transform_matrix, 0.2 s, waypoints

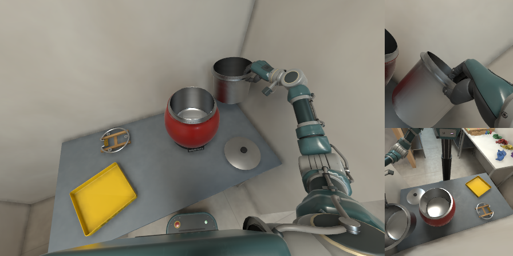R 706 -318 369, 54 18 -82, 69 47 55, 1, tips 16 38 122, 21 55 124, 3 52 124, -12 57 122, -27 63 109. Base. Head -4 56. Camera 127 -11 816, 56 -4 -83, -7 -100 0
matrix: -0.490 0.687 0.537 0.706 0.862 0.472 0.184 -0.318 -0.127 0.553 -0.823 0.369; gripper: 0.001; thumb: 0.016 0.038 0.122; index: 0.021 0.055 0.124; middle: 0.003 0.052 0.124; ring: -0.012 0.057 0.122; little: -0.027 0.063 0.109
base: 0.000 0.000 0.000
head: -0.070 0.976

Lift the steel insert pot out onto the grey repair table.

matrix: -0.537 0.658 0.528 0.706 0.834 0.507 0.218 -0.318 -0.124 0.557 -0.821 0.336; gripper: 0.000; thumb: 0.018 0.076 0.099; index: 0.019 0.030 0.111; middle: 0.004 0.045 0.120; ring: -0.012 0.048 0.118; little: -0.027 0.061 0.109
base: 0.000 0.000 0.001
